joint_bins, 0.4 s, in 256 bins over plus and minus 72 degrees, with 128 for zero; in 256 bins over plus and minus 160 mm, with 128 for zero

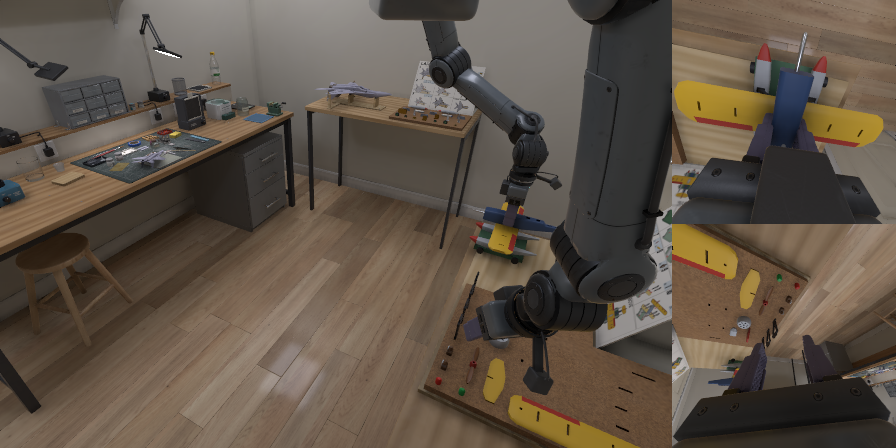R joints -11 84 -64 94 -19 23 -8, 99 -447 1037, -6 53 -85, -99 -12 0, 52. L joints 20 13 -56 65 -47 -56 -114, 364 69 938, 0 -1 -100, 49 87 -1, 32. Torso joints 786. Base. Camera -165 -885 1534, 1 84 -55, 100 0 1

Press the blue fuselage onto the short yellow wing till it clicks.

128 128 128 128 128 128 128 140 128 129 132 134 121 124 132 1 128 128 128 128
